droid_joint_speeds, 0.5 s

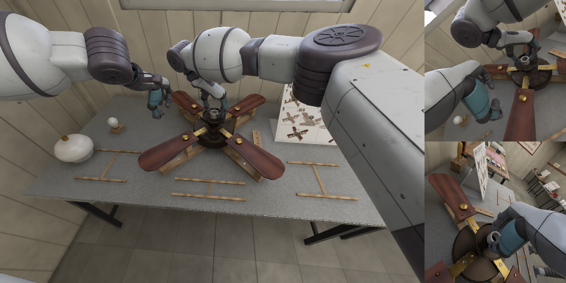R joints 122 -2 -105 63 91 -114 164, 775 99 194, 1 1 -100, -20 -98 -1, 27, tips 22 35 152, 34 81 154, 9 83 154. L joints 144 68 -116 130 62 -65 67, 639 263 274, 0 0 -100, -100 3 0, 16, tips 24 -32 133, 26 -83 135, 9 -54 93. Torso joints 428. Base. Camera 216 14 620, 66 11 -75, 16 -99 0

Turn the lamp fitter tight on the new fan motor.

[0.26, -0.20, -0.61, -0.25, 0.82, 0.24, 0.23, 0.90, 0.000, -0.002, 0.002, 0.000, 0.000, 0.000, 0.000, 0.000, 0.000, 0.01, 0.01, 0.00, 0.00, 0.01, 0.00, -0.01, 0.87, 0.000, 0.000, 0.000, 0.000, 0.000, 0.000, 0.000, 0.000, 0.000, -0.003, 0.000, 0.000, 0.000]
